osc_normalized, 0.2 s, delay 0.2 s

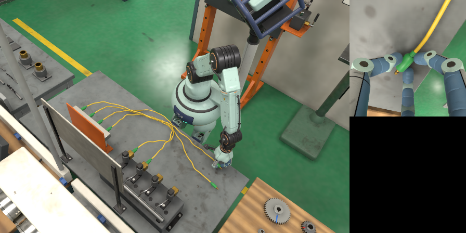R 215 348 867, 1 1 -100, -99 15 -1, 19, tips 0 -17 146, 16 10 146, -14 9 146. Base. Camera 981 514 2117, -53 -33 -78, -63 77 10

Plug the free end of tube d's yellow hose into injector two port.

[0.001, -0.016, 0.092, 0.001, -0.002, -0.202, 1.00, 0.000, 0.000, 0.000, 0.015, 0.003, 0.006, -0.007, 0.005, 0.009, 0.000, 0.000, 0.000]
